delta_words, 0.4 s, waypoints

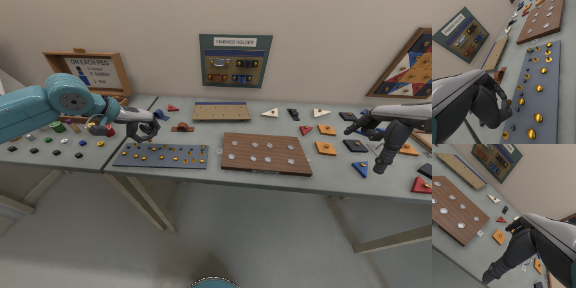R 342 247 229, 0 100 0, 9 0 100, 72, tips 15 -12 123, 16 105 124, 6 44 75. L -225 339 354, 0 100 0, -67 0 -74, 0, tips 17 -37 106, 19 -52 108, 7 -44 66. Base. Head 5 46. Camera 380, 0 72 70, 100 0 0

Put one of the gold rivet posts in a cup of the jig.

R down 1 close 1t500500500i500500500m500500500 L right 162 up 3 away 1 cw 13t500498499i500503499m500500500 B500500500
